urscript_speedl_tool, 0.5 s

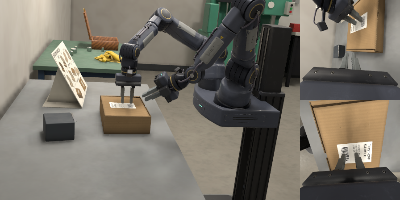R -67 489 1613, 0 100 -1, -98 0 -18, 28. L 19 417 1452, -79 55 28, 59 80 11, 10. Base. Camera 1392, 2 28 96, 100 -8 0

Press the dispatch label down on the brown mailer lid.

speedl(in_tool([0.000, -0.007, 0.030, 0.00, 0.00, 0.00]), a=5) # right
rq_move(189) # right
speedl(in_tool([-0.116, -0.055, -0.048, -0.14, -0.02, -0.06]), a=5) # left
rq_move(232) # left
set_base([0.000, 0.000, 0.000])
